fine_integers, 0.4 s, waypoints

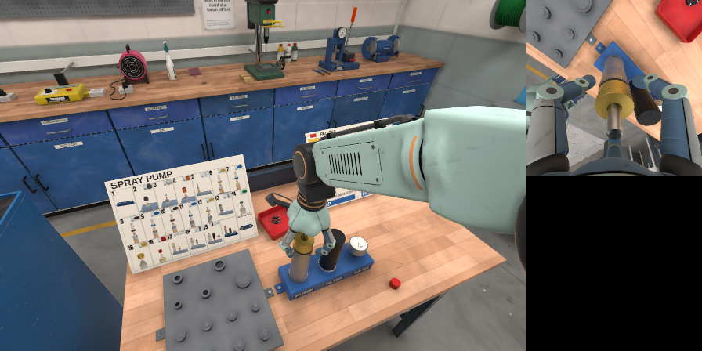R 410 125 177, 1 0 -100, 58 -81 0, 61, tips 0 -39 146, 33 19 147, -33 20 147. Base. Camera 63 213 669, 78 2 -62, 3 -100 0
41042,12457,17670,29889,9621,149,6115,0,-3870,14642,3344,1904,14665,-3323,1951,14659,0,0,0

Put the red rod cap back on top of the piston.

41046,12350,24937,29697,10198,175,6071,0,-3864,14646,3328,1908,14672,-3279,1925,14649,3,-17,-4
